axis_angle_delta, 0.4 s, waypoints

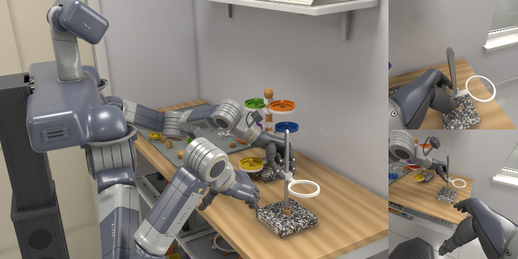R 322 -292 1071, -13 48 -87, 99 12 -8, 96, tips 15 -12 123, 21 106 124, 4 106 125, -13 107 122, -28 104 102. L 567 -146 1020, 8 -50 -86, -99 -14 -1, 10, tips 16 -29 124, 15 -62 125, 7 -45 63, -10 -43 55, -22 -42 51. Base. Camera -9 -1158 1631, 27 89 -37, 94 -32 -7

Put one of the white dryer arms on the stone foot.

right position: 0.0 0.0 0.0; thumb: 0.0 0.0 0.0
left position: 0.0 0.0 -8.1; rotation: 0.04 0.02 1.00 0.1; gripper: 0.0; thumb: 0.1 -1.9 -0.6; index: 0.3 1.8 -0.6; middle: 0.0 0.0 0.0; ring: 0.0 0.1 0.0; little: 0.1 0.1 0.0
base: 0.0 0.0 0.0
